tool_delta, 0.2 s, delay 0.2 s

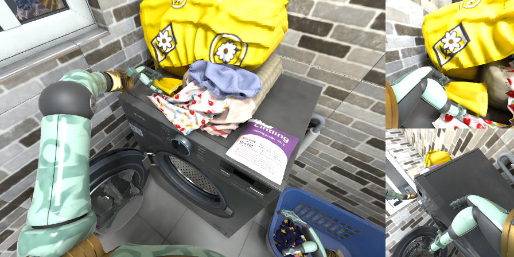R 260 585 86, -99 -4 15, 15 -13 98, 81, tips 13 -10 103, 18 89 104, 3 90 105. L -115 384 506, 75 64 15, 12 9 -99, 44, tips 13 0 105, 13 -78 107, 5 -37 62. Camera 1275, 0 78 62, 100 0 0

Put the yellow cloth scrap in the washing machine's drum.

R500500500500500500500 L487496523499500499497t500494500i500492498m500500500
